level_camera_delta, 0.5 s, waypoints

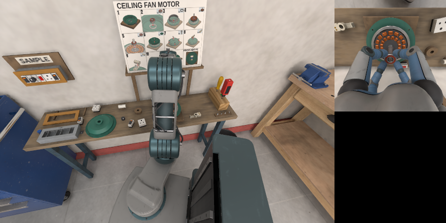R 2 563 627, -1 100 8, -82 -5 56, 30, tips 0 -22 157, 22 0 157, 0 27 157, -27 0 157. Base. Head -78 48. Camera 706, 0 74 67, 100 0 0

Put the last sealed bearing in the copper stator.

R500534499500500500485t500505497i494499498m502490496r510499496 B500500500 E500500
